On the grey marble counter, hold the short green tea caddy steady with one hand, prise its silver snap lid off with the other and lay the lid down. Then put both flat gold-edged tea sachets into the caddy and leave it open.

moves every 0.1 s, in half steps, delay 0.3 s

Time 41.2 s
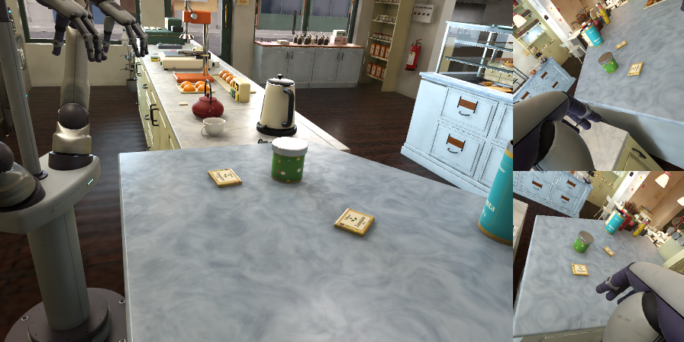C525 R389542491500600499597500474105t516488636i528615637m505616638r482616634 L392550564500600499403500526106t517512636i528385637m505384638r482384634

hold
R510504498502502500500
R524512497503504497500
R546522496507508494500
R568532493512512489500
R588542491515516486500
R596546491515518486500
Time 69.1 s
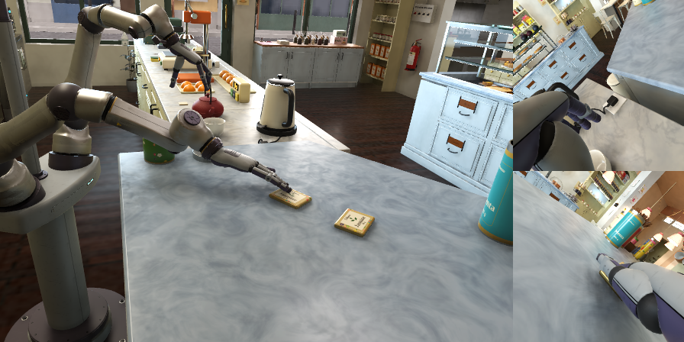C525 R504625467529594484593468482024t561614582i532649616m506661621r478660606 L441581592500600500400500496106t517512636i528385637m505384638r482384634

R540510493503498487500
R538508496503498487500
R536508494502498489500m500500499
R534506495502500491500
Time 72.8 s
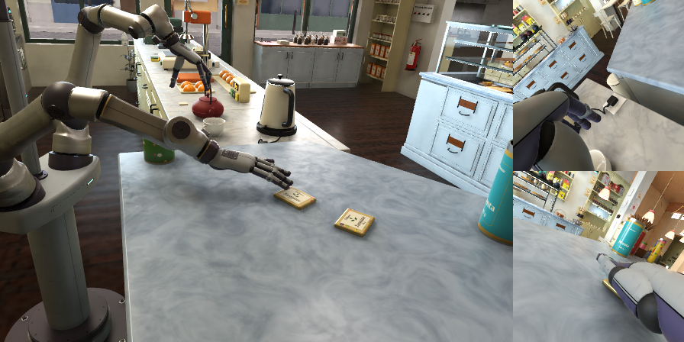C525 R504622472537592512592466482026t561614582i533654611m505659622r479654613 L441581592500600500400500496106t517512636i528385637m505384638r482384634

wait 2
R500500492502500502500
R501502496507498505500
R500506500510496506500
R500508508508494507500
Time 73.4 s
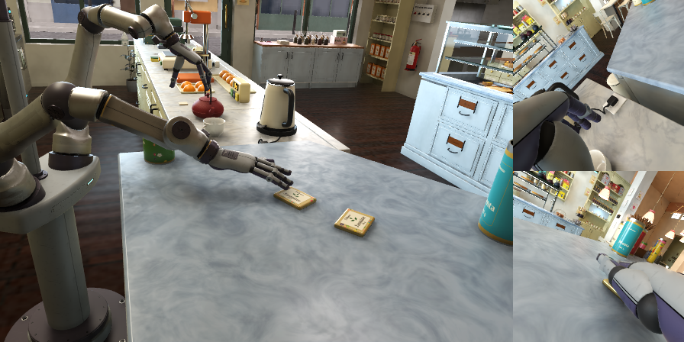C525 R504622472537592512592466482027t561614582i533657608m505659621r479654614 L441581592500600500400500496106t517512636i528385637m505384638r482384634

R498510502505496505500
R499508506502496502500
R498506509500494502500
R498504517500490502500r500498501
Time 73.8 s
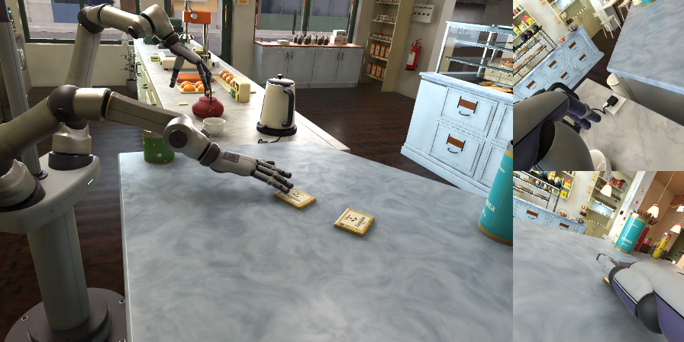C525 R504623472533593518594470482027t561614582i533657608m505659621r479654614 L441581592500600500400500496106t517512636i528385637m505384638r482384634

R497504523500484502500m500499500
R496504529500478502500m500500499r500497502
R495502536500476502500r500496504
R494502538502474502500m500498501r501495505
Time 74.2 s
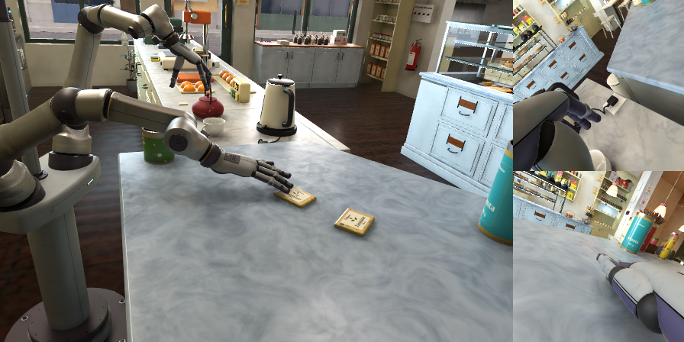C525 R503624474532593520595471487027t561614582i533657608m505660621r478654613 L441581592500600500400500496106t517512636i528385637m506384638r482384634

R492502539502474500500m500499501r500496504
R490504539502472500500r500496504
R488504539500472500500r500496504
R489504535500476500500r500496504
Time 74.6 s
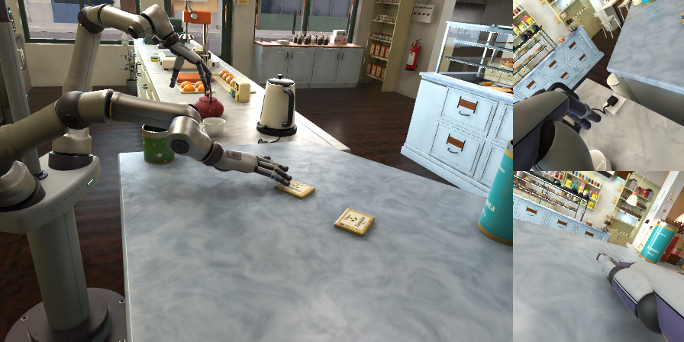C525 R502624481528593525595470503027t561614582i533657608m506660620r479653613 L441581592500600500400500496106t517512636i528385637m506384638r482384634

R491504526502482502500r500497503
R496504517502488502500r500498502
R496504509r500499501
R497504503501498504500r500500501
